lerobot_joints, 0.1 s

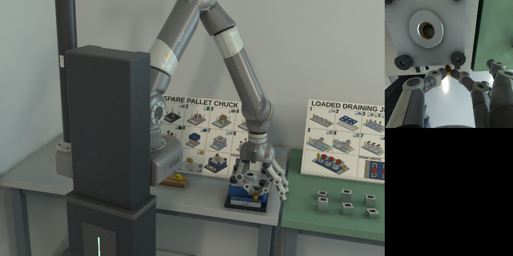R joints 6 34 -43 134 46 31 -20, 322 -284 824, 1 -5 -100, 15 -99 5, 6, tips 0 -17 175, 30 94 176, 0 13 178, -30 94 176. Torso joints 742. Base. Camera -1125 -732 1575, 85 41 -34, 44 -90 3
{"j1.pos": 6.3, "j2.pos": 34.5, "j3.pos": -43.4, "j4.pos": 134.4, "j5.pos": 45.6, "j6.pos": 30.5, "j7.pos": -19.7, "grip.pos": 4, "thumb_x.pos": 0.0, "thumb_y.pos": -17.0, "thumb_z.pos": 175.4, "index_x.pos": 30.3, "index_y.pos": 94.4, "index_z.pos": 176.1, "middle_x.pos": 0.0, "middle_y.pos": 12.8, "middle_z.pos": 177.6, "ring_x.pos": -30.3, "ring_y.pos": 94.2, "ring_z.pos": 176.2, "t1.pos": 742.5, "forward.pos": 0.0, "left.pos": 0.0, "turn_left.pos": 0.0}

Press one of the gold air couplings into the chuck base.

{"j1.pos": 7.0, "j2.pos": 35.1, "j3.pos": -42.0, "j4.pos": 134.6, "j5.pos": 47.6, "j6.pos": 28.9, "j7.pos": -20.3, "grip.pos": 0, "thumb_x.pos": 0.0, "thumb_y.pos": -9.2, "thumb_z.pos": 171.9, "index_x.pos": 30.3, "index_y.pos": 94.2, "index_z.pos": 176.2, "middle_x.pos": 0.0, "middle_y.pos": 0.0, "middle_z.pos": 171.4, "ring_x.pos": -30.3, "ring_y.pos": 94.3, "ring_z.pos": 176.1, "t1.pos": 742.5, "forward.pos": 0.0, "left.pos": 0.0, "turn_left.pos": 0.0}
